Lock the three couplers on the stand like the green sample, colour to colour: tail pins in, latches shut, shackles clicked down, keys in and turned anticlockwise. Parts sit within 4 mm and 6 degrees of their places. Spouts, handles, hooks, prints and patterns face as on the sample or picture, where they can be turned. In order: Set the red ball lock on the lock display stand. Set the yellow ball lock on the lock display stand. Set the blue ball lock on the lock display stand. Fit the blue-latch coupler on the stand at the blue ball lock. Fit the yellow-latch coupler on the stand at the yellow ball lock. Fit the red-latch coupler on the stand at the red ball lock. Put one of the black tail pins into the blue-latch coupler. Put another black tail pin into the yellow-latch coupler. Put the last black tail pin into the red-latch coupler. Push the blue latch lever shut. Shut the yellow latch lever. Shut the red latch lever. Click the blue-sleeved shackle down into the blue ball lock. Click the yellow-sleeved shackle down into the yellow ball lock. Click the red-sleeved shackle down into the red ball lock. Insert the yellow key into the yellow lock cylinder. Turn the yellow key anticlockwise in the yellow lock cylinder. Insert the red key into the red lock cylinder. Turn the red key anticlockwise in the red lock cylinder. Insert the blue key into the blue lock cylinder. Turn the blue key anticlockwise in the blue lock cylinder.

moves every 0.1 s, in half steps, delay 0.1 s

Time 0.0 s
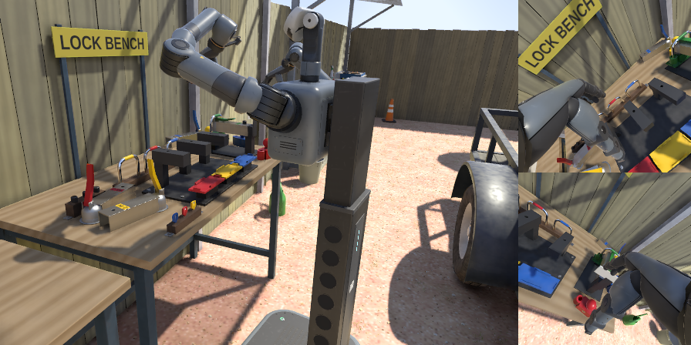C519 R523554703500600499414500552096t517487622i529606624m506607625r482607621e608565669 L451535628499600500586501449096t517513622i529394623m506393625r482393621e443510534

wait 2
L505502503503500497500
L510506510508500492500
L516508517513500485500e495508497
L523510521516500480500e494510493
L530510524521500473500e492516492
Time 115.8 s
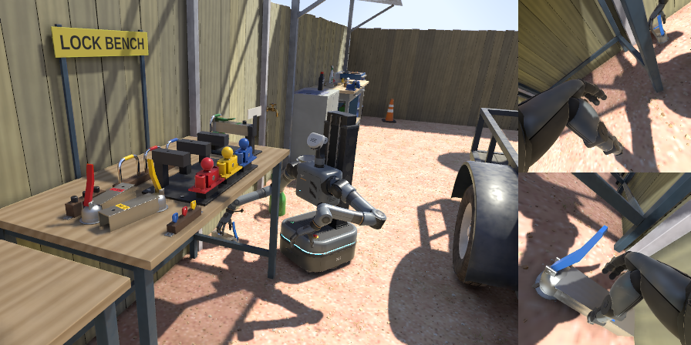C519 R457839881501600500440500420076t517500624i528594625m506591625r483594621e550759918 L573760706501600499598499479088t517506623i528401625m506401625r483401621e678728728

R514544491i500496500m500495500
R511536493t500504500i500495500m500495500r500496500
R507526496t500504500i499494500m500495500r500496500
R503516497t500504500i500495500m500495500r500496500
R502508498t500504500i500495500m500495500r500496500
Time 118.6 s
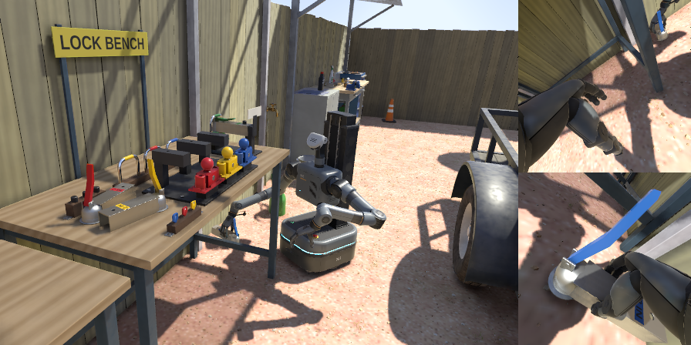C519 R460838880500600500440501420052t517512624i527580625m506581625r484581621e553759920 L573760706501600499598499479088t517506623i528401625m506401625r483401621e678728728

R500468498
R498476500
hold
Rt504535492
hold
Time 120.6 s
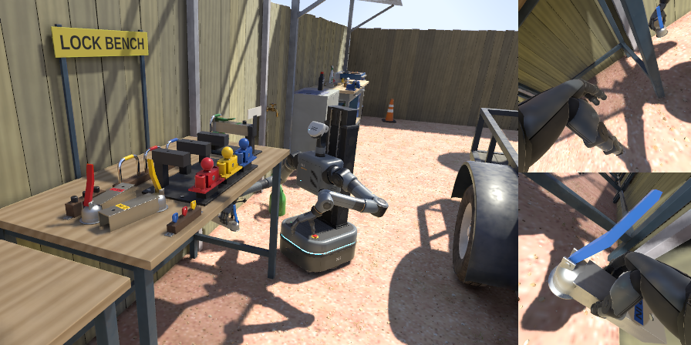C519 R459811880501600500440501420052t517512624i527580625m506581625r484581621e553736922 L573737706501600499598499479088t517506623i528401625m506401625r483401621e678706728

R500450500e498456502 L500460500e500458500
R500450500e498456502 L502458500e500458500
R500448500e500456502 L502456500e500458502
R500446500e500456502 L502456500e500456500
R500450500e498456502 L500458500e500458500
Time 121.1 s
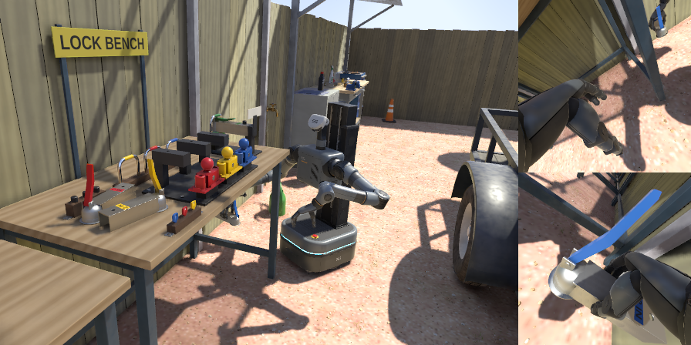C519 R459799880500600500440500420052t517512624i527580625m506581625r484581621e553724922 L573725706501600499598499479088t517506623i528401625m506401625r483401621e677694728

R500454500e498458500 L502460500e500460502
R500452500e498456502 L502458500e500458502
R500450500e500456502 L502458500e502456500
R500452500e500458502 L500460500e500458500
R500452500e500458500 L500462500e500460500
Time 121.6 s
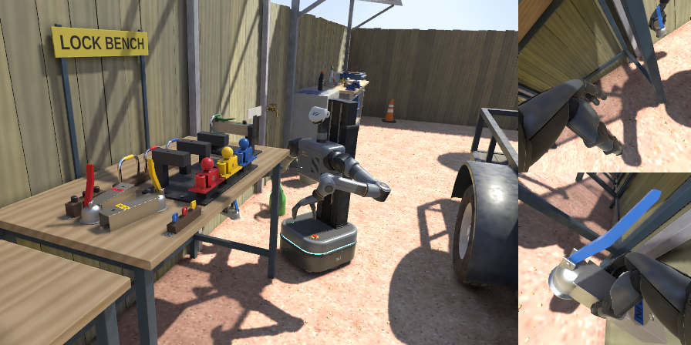C519 R459787880500600500440500420052t517512624i527580625m506581625r484581621e553713922 L573713706501600499598499479088t517506623i528401625m506401625r483401621e678683728

R500448500e500456502 L502458500e500460502
R500450500e498456502 L502458500e502458502
R500448500e498456502 L502456500e500458500
R500450500e500456502 L502456500e500458500
R500448500e500456502 L502456500e500458500
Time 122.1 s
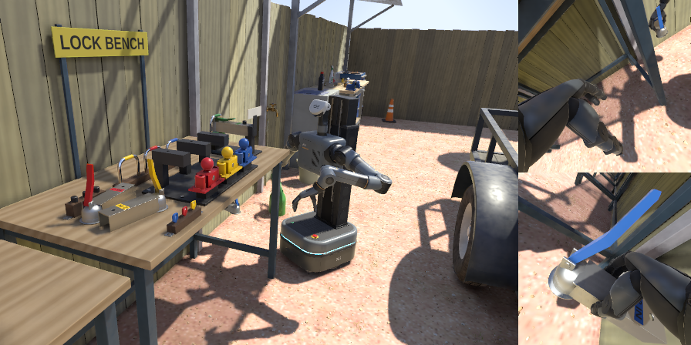C519 R459776880500600500440500420052t517512624i527580625m506581625r484581621e553701922 L573702706501600499598499479088t517506623i528401625m506401625r483401621e678671728

R502452500e500458502 L502458500e500458500
R500452498e500458502 L500460500e500460500
R500452500e498458502 L500460500e500460500
R500452500e498458502 L502462500e500460502
R500450500e500456502 L502458500e502458502
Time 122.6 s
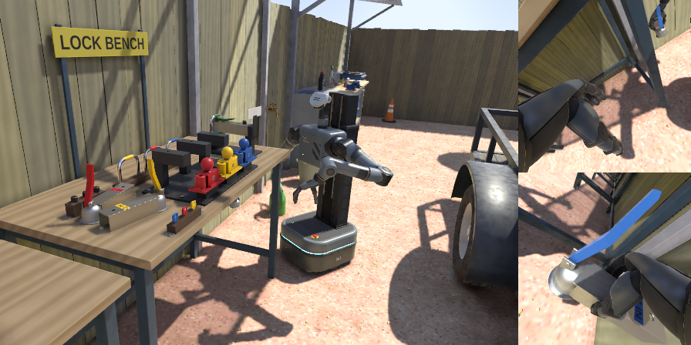C519 R459765880501600500440501420052t517512624i527580625m506581625r484581621e553690922 L572691706501600499598499479088t517506623i528401625m506401625r483401621e677660728

R500450500e500458502 L502458500e500458502
R500450500e500458502 L502458500e500460500
R502452500e500458502 L502460500e500460502
R502450500e500456502 L502458500e500458500
R500450500e500456502 L502458500e500458500
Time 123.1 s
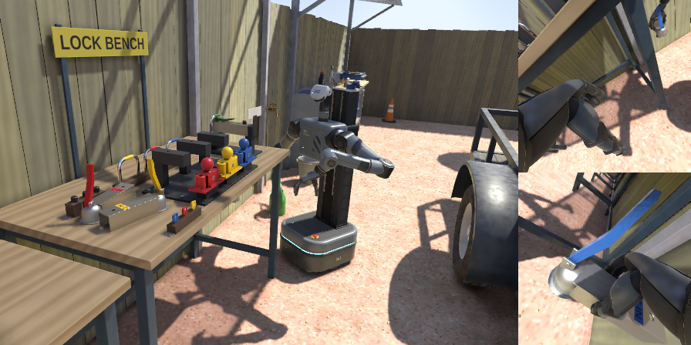C519 R459754880500600500440500420052t517512624i527580625m506581625r484581621e553679922 L573680706501600499598499479088t517506623i528401625m506401625r483401621e678649728

R500452500e498458502 L502460500e500458500
R500452500e498458502 L502460500e500460500
R502450500e500458502 L502458500e500460500
R500450500e500458502 L502460500e500460500
R500454500e498458500 L502462500e500460500
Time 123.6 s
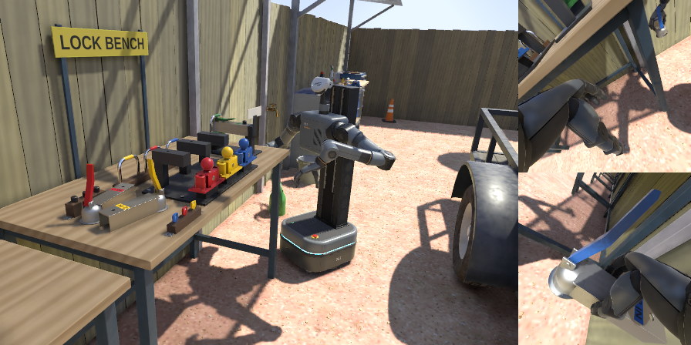C519 R459743880500600500440500420052t517512624i527580625m506581625r484581621e553667922 L573669706501600499598499479088t517506623i528401625m506401625r483401621e678638728

R500456500e498458500 L502464500e500460502
R502462498e500460498 L502470500e502462502
R502468498e500470498 L502476500e502470502
R500474500e500480500 L502482500e500480502
R500480500e498490500 L502488500e500490500
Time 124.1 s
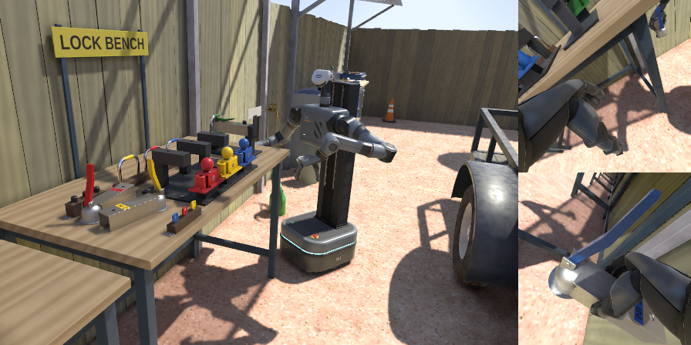C519 R459735880501600500440501420052t518512624i527580625m506581625r484581621e553659921 L573661706501600499598499479088t517506623i528401625m506401625r483401621e678629728

Re498496500
hold
hold
hold
R500486500 L502494500
R500480500e499486504 L502488500e500490500
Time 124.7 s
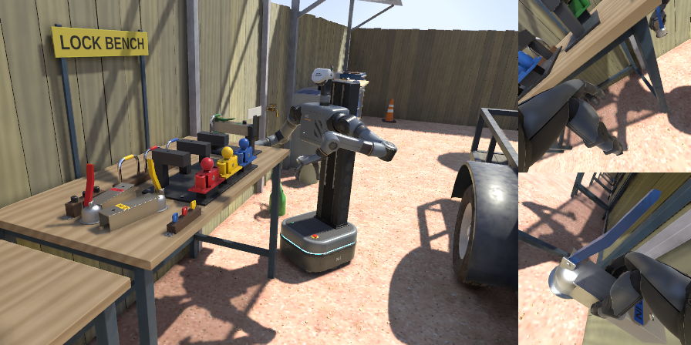C519 R459734880501600500440501420052t518512624i527580625m506581625r484581621e553658921 L573659706501600499598499479088t517506623i528401625m506401625r483401621e678628728

R500474500e499478504 L502482500e500482500
R502468500e500472502 L502476500e500476500
R502462500e500468502 L502470500e500470500
R500454500e500462502 L502464500e500462500
R500450500e500458502 L502460500e502460500
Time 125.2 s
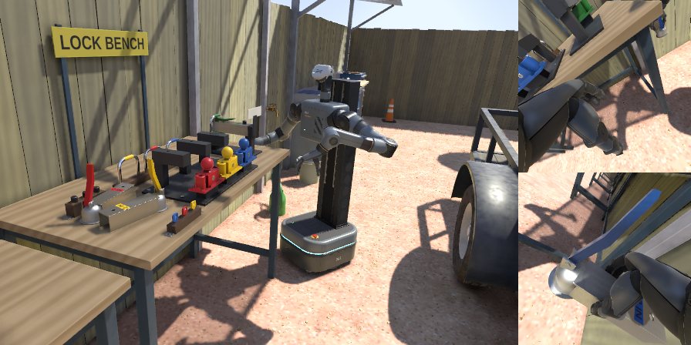C519 R459726880501600500440501420052t518512624i527580625m506581625r484581621e553651921 L572652706501600499598499479088t517506623i528401625m506401625r483401621e678621728

R502444500e501456504 L502454500e500458500
R502440500e501454506 L502446500e500456498
R500442500e501454504 L502450500e500456500
R500448500e498454502 L502456500e500456500
R502450500e500456502 L502458500e500458502
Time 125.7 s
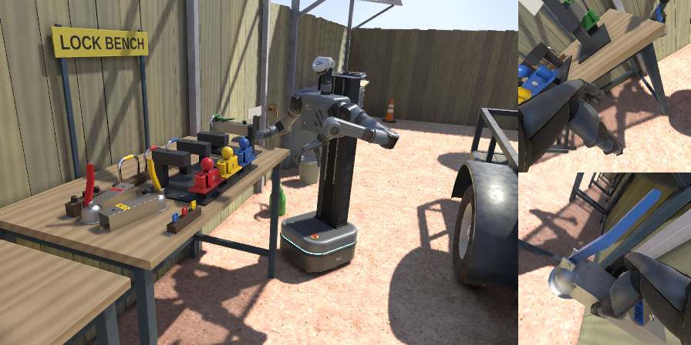C519 R459713880500600500440500420052t518512624i527580625m506581625r484581621e553639922 L572639706501600499598499479088t517506623i528401625m506401625r483401621e677609728

R502448500e500456502 L502456500e502458502
R502448500e500456502 L504456499e502458502
R502450500e498456502 L504458499e502458500
R502450500e498456502 L502456500e500458500
R500452500e498456502 L502460500e500458500
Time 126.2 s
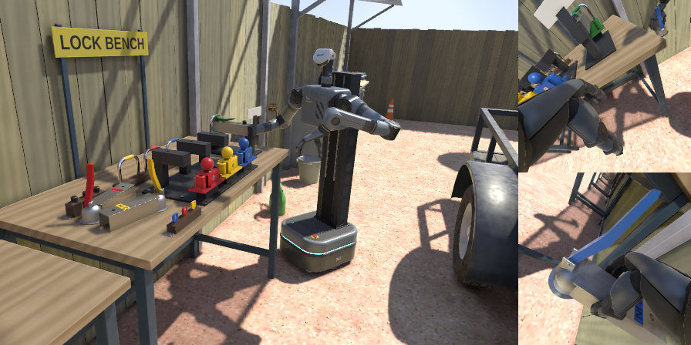C519 R459701880500600500440500420052t518512624i527580625m506581625r484581621e553627922 L572627706501600499598499479088t517506623i528401625m506401625r483401621e677597728

R500450500e498458502 L502458500e500458500
R502450500e500458502 L502458500e500460500
R502452500e500458502 L502460500e500460502
R502450500e500456502 L504458499e502458502
R500450500e498456502 L504458499e502458502
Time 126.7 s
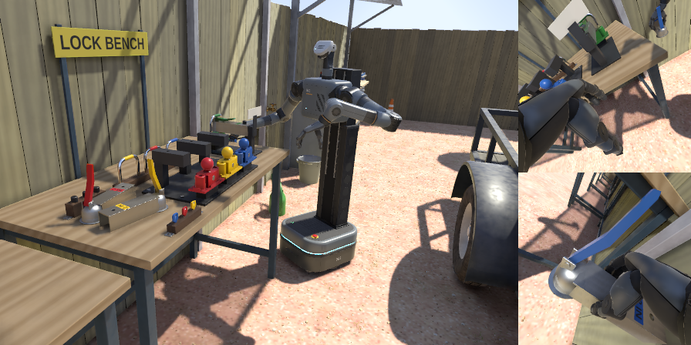C519 R459690880500600500440500420052t518512624i527580625m506581625r484581621e553616922 L572616706501600499598499479088t517506623i528401625m506401625r483401621e678586728

R500450500e498458502 L502460500e500458500
R502452500e500460502 L502460500e500460500
R502452500e500458502 L502460500e500462500
R502454500e500458500 L502460500e500460502
R502450500t502535491i499479496r499496500e500456502 L502458500e500458500
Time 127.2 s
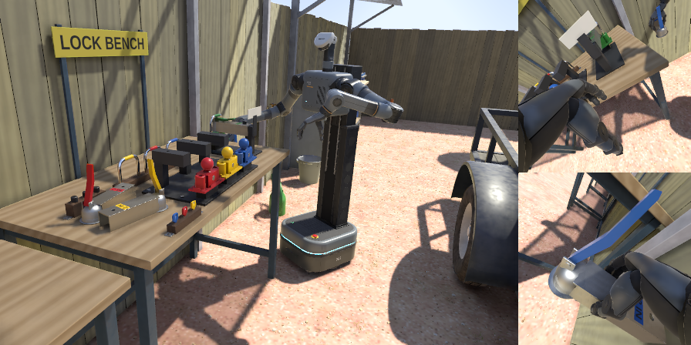C519 R459679880500600500440501420052t518512624i527580625m506581625r484581621e553605922 L572605706501600499598499479088t517506623i528401625m506401625r483401621e678575728

R502448500e498456502 L504458499e500458500
R502448500e498456502 L504456499e500458500
R502450500e498456500 L502458500e500458502
R500448500e498454500 L502456500e500456500
R500448500e498454502 L504456499e502456500
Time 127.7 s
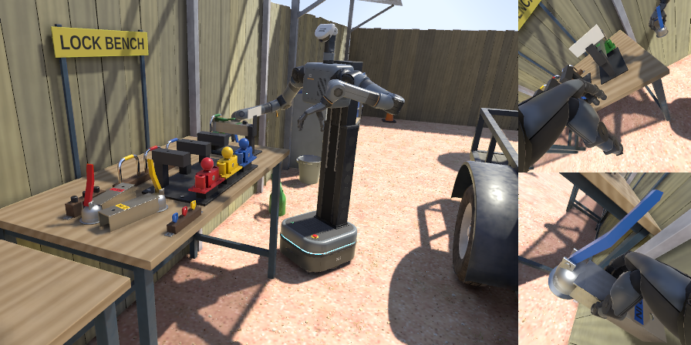C519 R459667880501600500440501420052t517512624i527580625m506581625r484581621e553593922 L572593706501600499598499479088t517506623i528401625m506401625r483401621e677563728

R502448500e500456502 L504456499e502458500
R502450500e500456502 L502458500e500458500
R502450500e500456502 L502458500e500456500
R502448500e500456502 L504456499e500458500
R502448500e500456502 L504456499e500458500
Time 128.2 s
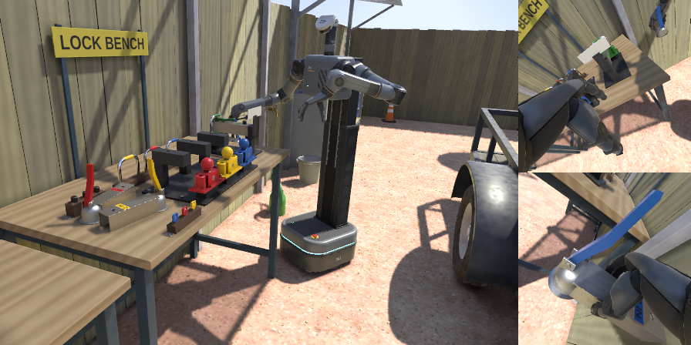C519 R459656880501600500440501420052t517512624i527580625m506581625r484581621e553581922 L572582706501600499598499479088t517506623i528401625m506401625r483401621e678552728

R502448500e498456502 L502456500e500456500
R502450500e498456502 L502458500e500458500
R502450500e498456502 L502458500e500458502
R502450500e498456502 L504458499e502458502
R502450500e500458502 L504460499e502458502
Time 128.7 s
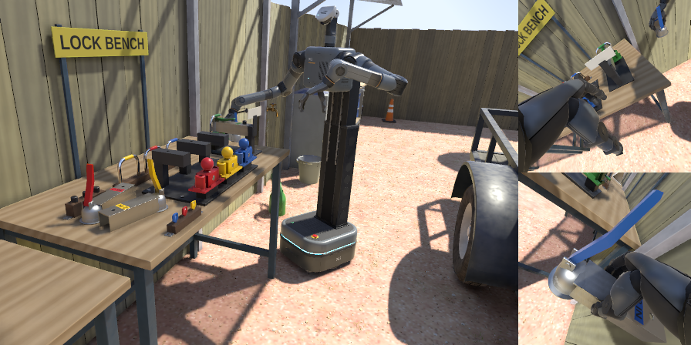C519 R459644880501600500440500420052t517512624i527580625m506581625r484581621e553570922 L572570706501600499598499479088t517506623i528401625m506401625r483401621e678540728

R502452500e500458500 L504460499e500460502
R502456500e498458498 L504464499e500460502
R502462498e497460497 L502470500e502462502
R502468498e498470498 L502476500e502470502
R502474500e498482498 L502482500e502482502
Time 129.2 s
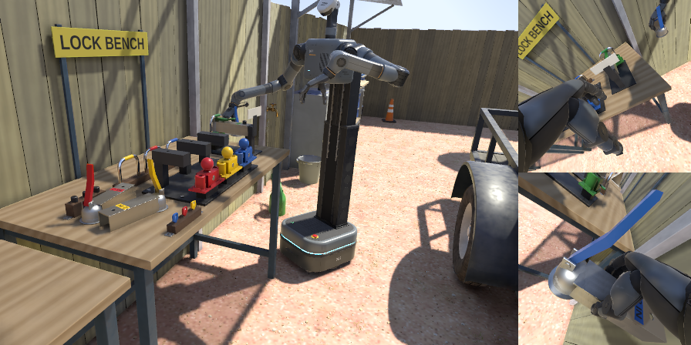C519 R459635880501600500440500420052t517512624i527580625m506581625r484581621e553560921 L572561706501600499598499479088t517506623i528401625m506401625r483401621e678530728

R502482500t504535492i499479496r499496500e500492500 L504490499e500492500
Re498496502
hold
Ri499479496r499496500
Ri499479496r499496500
Ri499479496r499496500
R503484497500498500500i499479496r499496500
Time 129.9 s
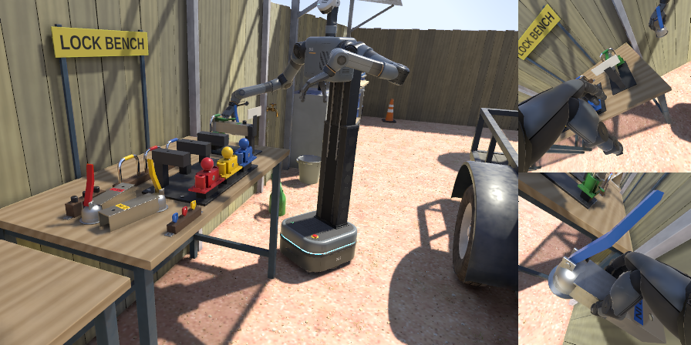C519 R459634880501600500440501420052t517512624i527580625m506581625r484581621e553559921 L572560706501600499598499479088t517506623i528401625m506401625r483401621e678529728

R508464488500494500500i499479496r499496500
R512440479498490500500i499479496r499496500
R516418470498480500500i499479496r499496500
R518406463500470500500i499479496r499495499
R519394457500462500500i499479496r499495499
